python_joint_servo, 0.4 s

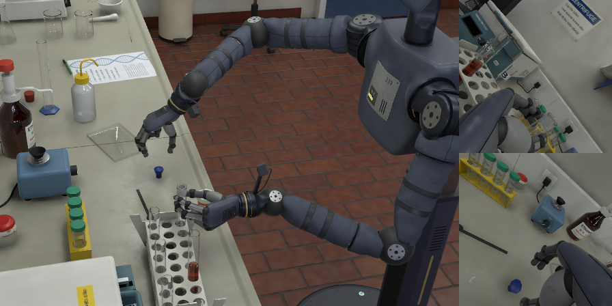R joints 76 41 -88 85 -131 58 -122, 664 -218 984, 0 0 -100, 100 -5 0, 55, tips 15 12 125, 24 81 125, 7 82 125, -10 40 66, -22 38 59. L joints 17 14 -29 97 -43 -32 150, 662 99 1055, 77 -64 -1, -64 -77 2, 17, tips 16 -29 124, 24 -60 126, 7 -61 125, -10 -43 56, -22 -41 51. Torso joints 787. Camera 931 1337 2054, -24 -79 -56, -96 26 5
right.servo_j([1.333, 0.718, -1.543, 1.475, -2.281, 1.019, -2.126])
right.gripper.move(0.055)
right.move_thumb(0.015, 0.012, 0.125)
right.move_index(0.024, 0.081, 0.125)
right.move_middle(0.007, 0.082, 0.125)
right.move_ring(-0.010, 0.040, 0.066)
right.move_little(-0.022, 0.038, 0.059)
left.servo_j([0.293, 0.236, -0.506, 1.691, -0.746, -0.562, 2.619])
left.gripper.move(0.017)
left.move_thumb(0.016, -0.029, 0.124)
left.move_index(0.024, -0.060, 0.126)
left.move_middle(0.007, -0.061, 0.125)
left.move_ring(-0.010, -0.043, 0.056)
left.move_little(-0.022, -0.041, 0.051)
torso.move(0.787)

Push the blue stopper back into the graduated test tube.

right.servo_j([1.327, 0.710, -1.546, 1.479, -2.288, 1.022, -2.114])
right.gripper.move(0.053)
right.move_thumb(0.015, 0.014, 0.125)
right.move_index(0.023, 0.079, 0.125)
right.move_middle(0.007, 0.080, 0.125)
right.move_little(-0.021, 0.038, 0.059)
left.servo_j([0.293, 0.236, -0.506, 1.690, -0.746, -0.561, 2.620])
left.gripper.move(0.002)
left.move_thumb(0.016, -0.045, 0.120)
left.move_index(0.022, -0.052, 0.123)
left.move_middle(0.005, -0.055, 0.122)
left.move_little(-0.021, -0.041, 0.051)
